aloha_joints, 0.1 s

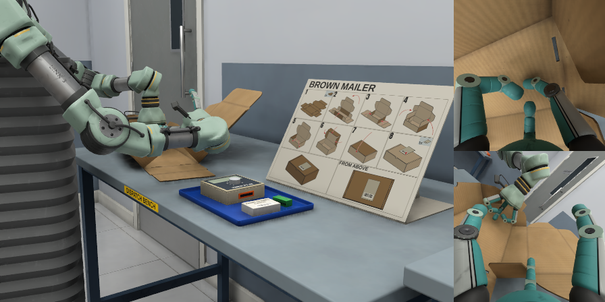R joints 34 12 -24 61 144 -94 9, 523 12 942, -5 100 5, 96 3 29, 142, tips 0 -82 146, 71 41 147, -68 44 147. L joints 41 38 -55 103 93 -114 11, 455 204 812, 2 -7 -100, -22 97 -7, 12, tips 0 -4 142, 16 -9 108, -17 -9 109. Torso joints 423. Base. Camera 188 -1342 1125, 32 93 -20, 95 -32 0
[0.715, 0.659, -0.959, 1.793, 1.629, -1.997, 0.199, 0.08, 0.000, -0.004, 0.142, 0.016, -0.009, 0.108, -0.017, -0.009, 0.109, 0.587, 0.208, -0.423, 1.063, 2.510, -1.637, 0.164, 1.00, 0.000, -0.082, 0.146, 0.071, 0.041, 0.147, -0.068, 0.044, 0.147, 0.423, 0.000, 0.000, 0.000]

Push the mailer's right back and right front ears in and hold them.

[0.697, 0.652, -0.965, 1.766, 1.605, -1.992, 0.181, 0.21, 0.000, 0.032, 0.156, 0.017, -0.009, 0.108, -0.017, -0.009, 0.109, 0.515, 0.239, -0.429, 1.207, 2.479, -1.575, 0.218, 1.00, 0.000, -0.082, 0.146, 0.071, 0.041, 0.147, -0.071, 0.040, 0.147, 0.423, 0.000, 0.000, 0.000]
